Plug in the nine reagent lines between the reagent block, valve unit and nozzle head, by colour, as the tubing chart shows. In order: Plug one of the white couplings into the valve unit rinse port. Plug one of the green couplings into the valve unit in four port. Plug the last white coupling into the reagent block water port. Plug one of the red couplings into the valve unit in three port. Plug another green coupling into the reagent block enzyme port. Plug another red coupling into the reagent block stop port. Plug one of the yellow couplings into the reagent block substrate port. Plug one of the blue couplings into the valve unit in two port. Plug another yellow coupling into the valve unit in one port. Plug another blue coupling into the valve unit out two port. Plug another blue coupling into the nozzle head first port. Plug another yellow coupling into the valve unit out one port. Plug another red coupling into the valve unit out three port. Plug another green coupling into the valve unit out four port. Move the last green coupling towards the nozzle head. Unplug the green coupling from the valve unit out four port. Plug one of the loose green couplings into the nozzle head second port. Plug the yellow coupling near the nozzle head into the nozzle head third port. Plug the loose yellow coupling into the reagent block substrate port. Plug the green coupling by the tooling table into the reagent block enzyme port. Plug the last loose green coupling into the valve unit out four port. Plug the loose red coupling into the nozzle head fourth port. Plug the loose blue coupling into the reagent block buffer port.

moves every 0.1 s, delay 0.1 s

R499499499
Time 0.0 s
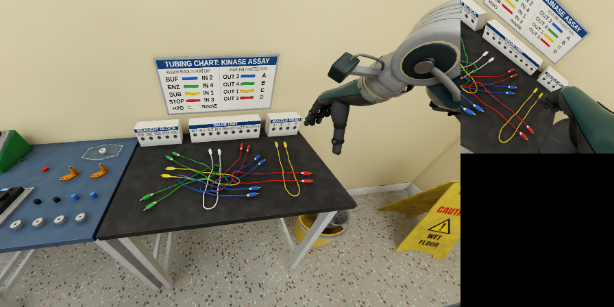C540 R557557337499600499485501599096t515488623i521606624m504606625r487607622l472604602e618555276 E491540

Rm500498500
Ri498500500m500481499r500489501l500498501
Ri496500500m500456485r500458494l502476507
Ri495500500m502445462r502437467l506446496
Rm502460457r503450448l507439468
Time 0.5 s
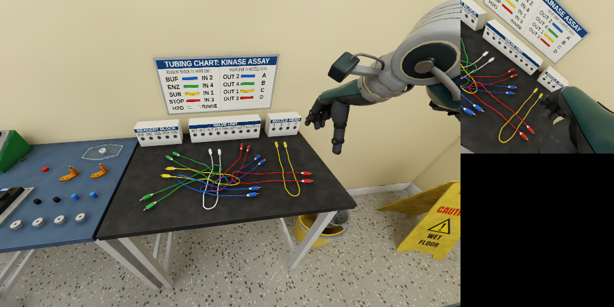C540 R557557337499600499485501599080t515488623i517606624m504560608r488561613l474576609e618555276 E491540

Ri498500500m502483470l505462455
Rl501490465
Rm500499494l500501487
Rm500500495r500501495l501500495
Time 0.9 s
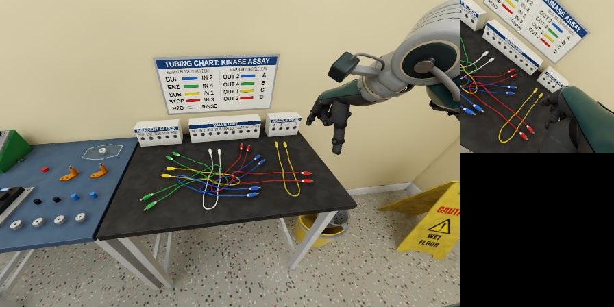C540 R557557337499600499485501599072t515488623i515605624m506543578r490539571l478538563e618555276 E491540

Rl501501497 B503502503
Rr500500498l501500498 B511508511
Rr500500499l500500499 B522517522
Rl500500499 B533525533
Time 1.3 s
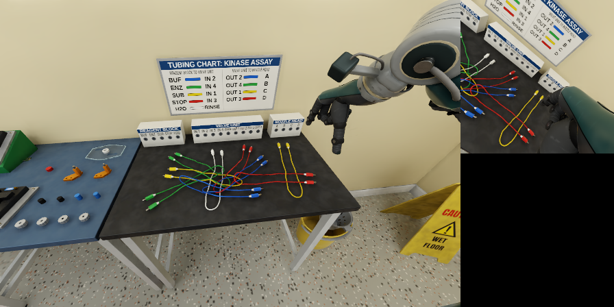C540 R556557337499600500485500599072t515488623i515605624m506544574r490540567l479539560e616555277 E491540

B542532542
R497501502 B547537548
B549539551
B549539551
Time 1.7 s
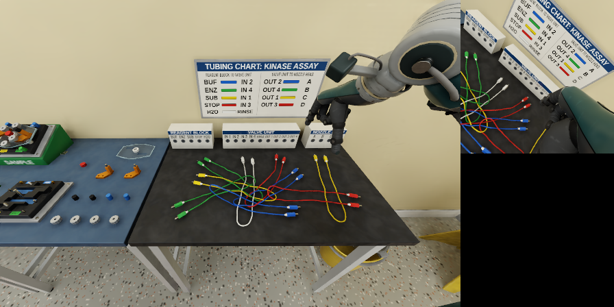C540 R556557336499600499485501599072t515488623i515606624m506544574r490540566l479539560e617554276 E491540

B547537548
B543533543
B535527536
B526520527
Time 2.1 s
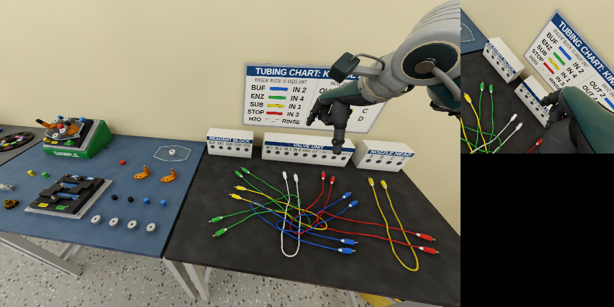C540 R557557336500600499485501599072t515488623i515606624m506544574r490540566l479539560e619554274 E491540

B516512516
hold
hold
hold
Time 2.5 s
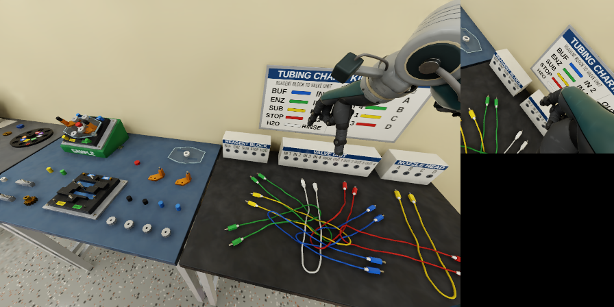C540 R557557336499600499485501599072t515488623i515606624m506544574r490540566l479539560e619554274 E491540

hold
hold
hold
hold
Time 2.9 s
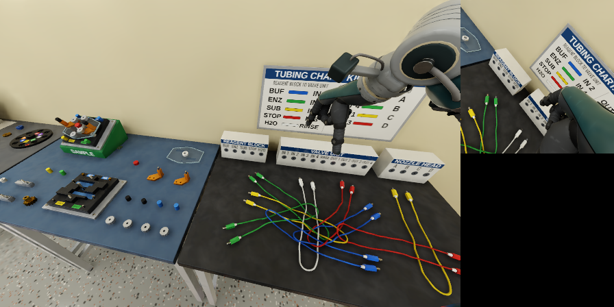C540 R556557337499600499485501599072t515488623i515606624m506544574r490540566l479539560e618555276 E491540

hold
hold
E488502
E462507
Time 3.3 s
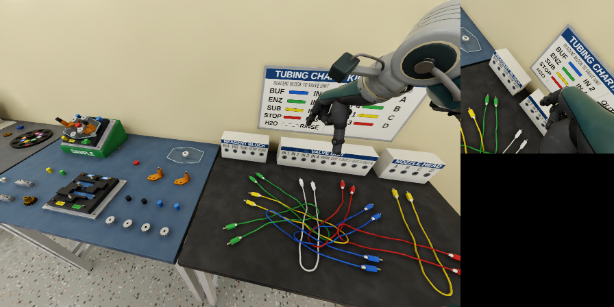C540 R556557337499600499484501599072t515488623i515606624m506544574r490540566l479539560e617555276 E491540

E429513
E404517
E397518
E411516
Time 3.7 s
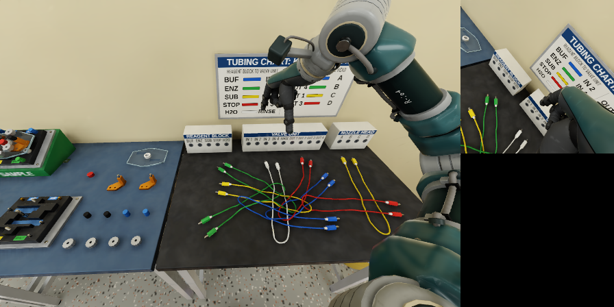C544 R517556349500600499452501588072t515488623i515606624m506544574r490540566l479539560e595553313 E471544

E442511
hold
hold
hold
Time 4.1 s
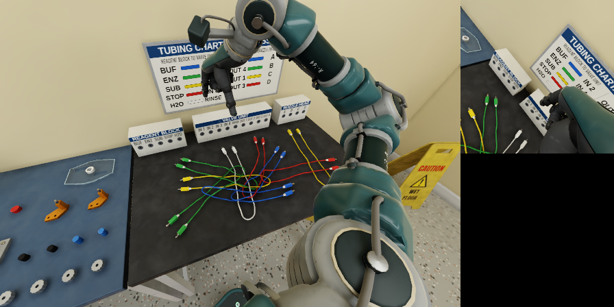C546 R493555350500600499436501576072t515488623i515606624m506544574r490540566l479539560e577553330 E460546

hold
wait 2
R502508501499508501500t500503501i500498501
R505518505498517502500t500508502i500492502
R508529509497526503500t500511501i500488501
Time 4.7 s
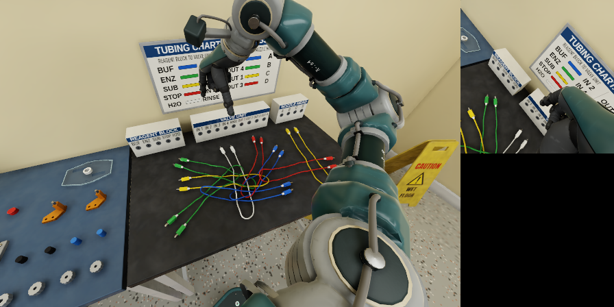C546 R493558351499600498441501581069t515489623i515604624m506544574r490540566l479539560e578553330 E459546

R510536511497532504500t500512500i500489500
R511542512498536505500t500509498i500493498
R511545512498538506500t500509493i500492490
R511546512499539507500t500511486i500488483
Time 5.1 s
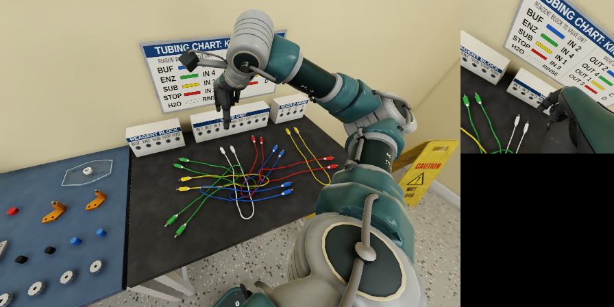C546 R497574356491600496485502599047t515504624i515589625m506544574r490540566l479539560e582556327 E459546

R511547513500540507500t501510485i501490485
R511548513501540506500t501509489i501491492
R510549513501540506500t501512495i501490498
R510550513502539506500i501489499
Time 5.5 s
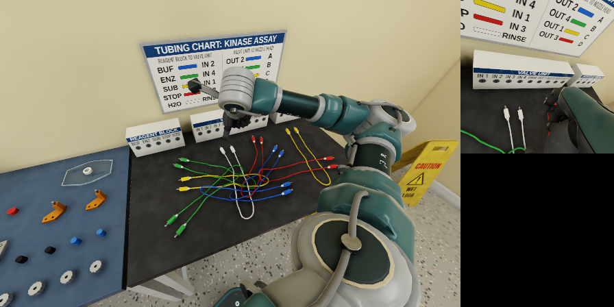C546 R502594363481598504542504591027t517517608i516575608m506544574r490540566l479539560e580561328 E459546

R510550512503539506500t501510499i501494499
R510548511504537505500t500504500i500499500
R509543510504533504500t500500498i501495498m500500499r500500499l500500499e485516507
R507533508503526503500t499496500i500498500m501500500r499500500l500501500e486511506
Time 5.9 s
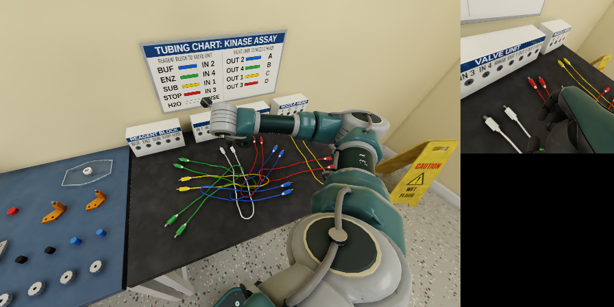C546 R506616369480596520583506555013t517528607i517567608m506543574r490540566l479539560e574568331 E459546

R504523505503518502500t500501500m500500501r499500500l500500501
R502511502502509501500t501503501m500500501l500500501
R501503500t501503500i500499500
Rt501507497i502491497m500500498r501501498l500500498
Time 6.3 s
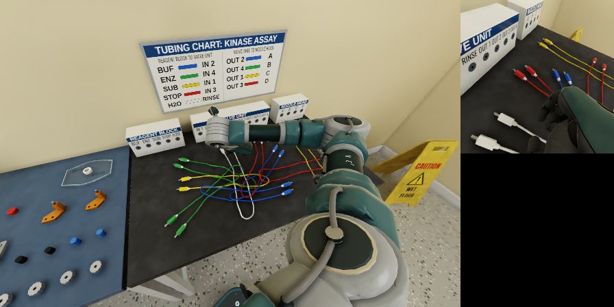C546 R508624372483595527593506535011t517528607i518565608m506543574r489540566l479539560e572571332 E459546

Rt500501500i500499500m500501500r501500500l501500500
hold
Rm500500501r500500501l500500501
R499498498
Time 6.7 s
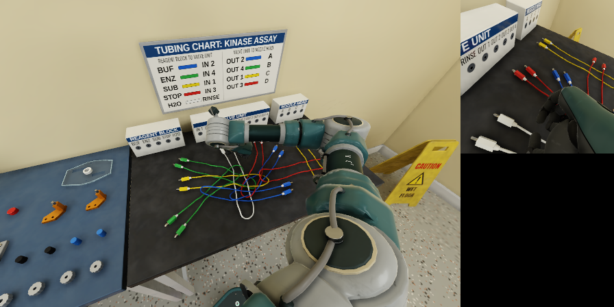C546 R508624372483595527593506536009t518530606i518563607m506544574r490540566l479539560e571571332 E459546

R499498497i500501500
hold
hold
hold
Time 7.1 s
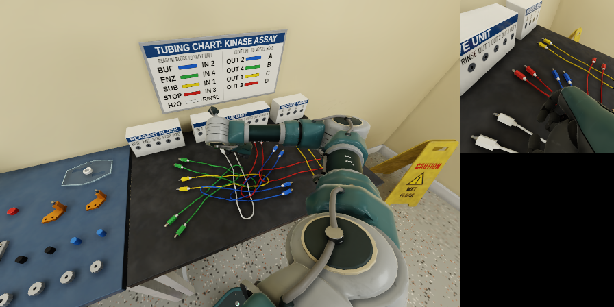C546 R508624371483595527593507536010t517529607i518564607m506544574r490540566l478539560e571571332 E459546

R498504507
R496508516500501500500
R494513521
R494516521500501500500
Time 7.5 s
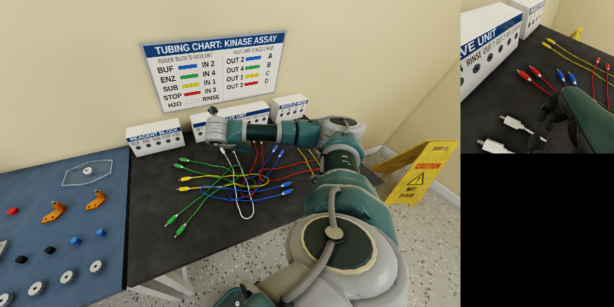C546 R506627377483595527594507535010t517529607i518564607m506544574r490540566l478539560e569572333 E459546

R496516513
R499513504
R500508499500500500500
hold
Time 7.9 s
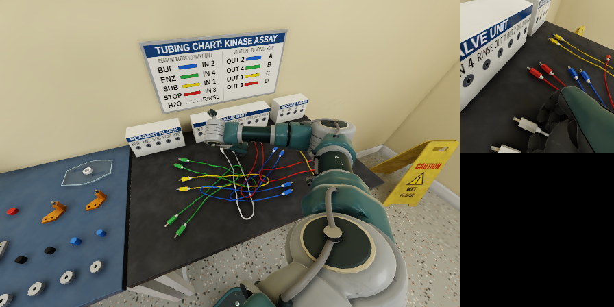C546 R506633381484595526594507534010t517529607i518564607m506544574r490540566l478539560e566575334 E459546

hold
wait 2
R500501499
R500503499
R500505498
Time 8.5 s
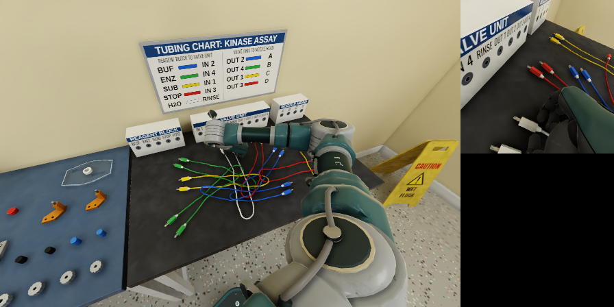C546 R506634381484595526594507534010t517529607i518564607m506544574r490540566l478539560e566575334 E459546

R500504498
R500504498
R500504499
R500499499
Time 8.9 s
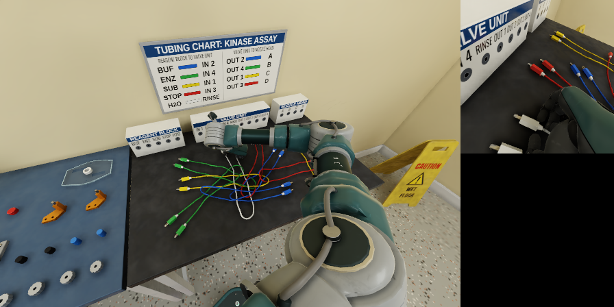C546 R506636381484595527594507534010t517529607i518564607m506544574r490540566l478539560e566576334 E459546

hold
Ri499501501
Ri500500501
hold
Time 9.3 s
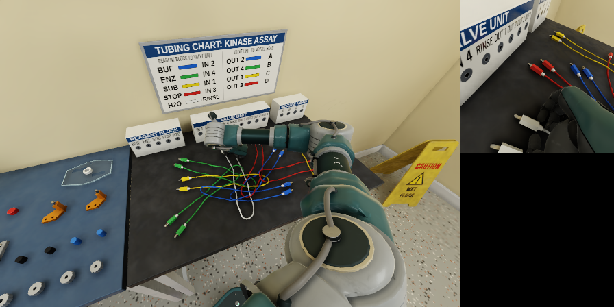C546 R506635381484595526594507534010t517529607i518564608m506544574r490540566l478539560e566575334 E459546

hold
hold
R500501498
R499501499i499501500
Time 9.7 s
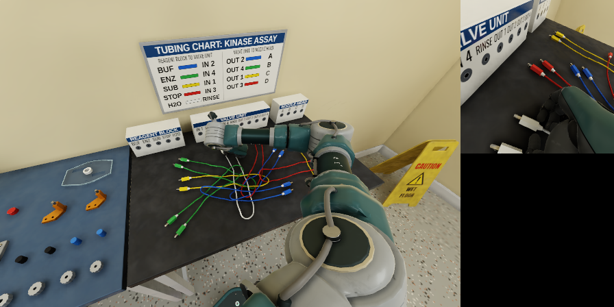C546 R506635381484595526594507534010t517529607i518564608m506543574r490540566l478539560e566575334 E459546

R498502501
R497502503501500500500
R498502503
hold
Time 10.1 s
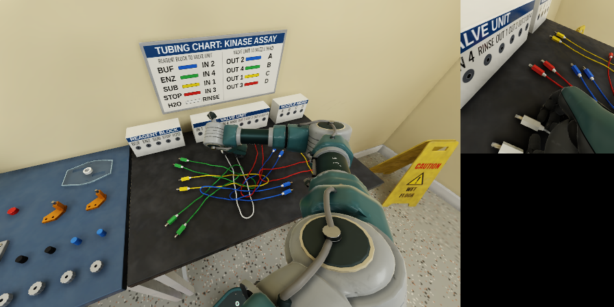C546 R505636383484595527594506534010t517529607i518564607m506543574r490540566l478539560e565576334 E459546

hold
hold
Ri499502502
R499501500
